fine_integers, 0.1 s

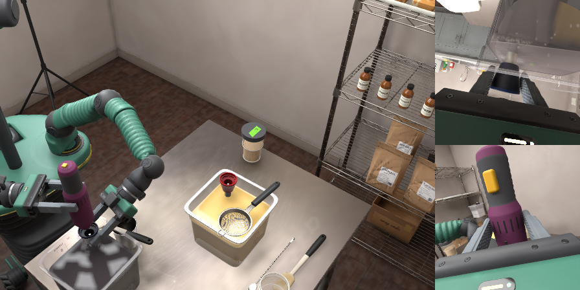R 594 -2 1307, 74 67 6, 67 -75 0, 61. L 594 2 1135, -4 -88 -48, 100 -5 0, 51. Base. Camera 1385 -259 2210, -52 50 -69, 69 72 1
59426,-193,130673,-17402,-6642,-18395,6053,59354,180,113512,16069,15322,-9566,5102,0,0,0

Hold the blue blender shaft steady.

59355,-80,130507,-17353,-6621,-18424,5056,59306,179,113569,16065,15311,-9568,4106,0,-18,-1
